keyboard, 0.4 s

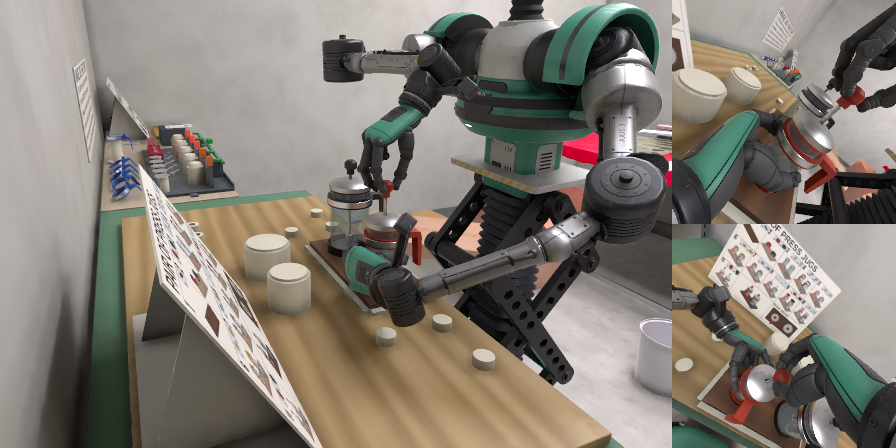R 94 242 824, 0 100 0, -89 0 -46, 17, tips 15 31 124, 23 61 125, 6 65 125, -10 43 56, -22 42 51. L 92 373 817, 44 24 86, 89 0 -46, 63, tips 15 -9 124, 24 -86 126, 6 -87 125, -10 -43 56, -22 -42 51. Base. Camera 466, 0 36 93, 100 -1 0

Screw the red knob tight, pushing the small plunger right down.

R> d1 q2 z3 thumb -1 -16 5 index 1 8 2 middle 0 10 4 L> x15 thumb 0 -2 -1 index -1 1 0
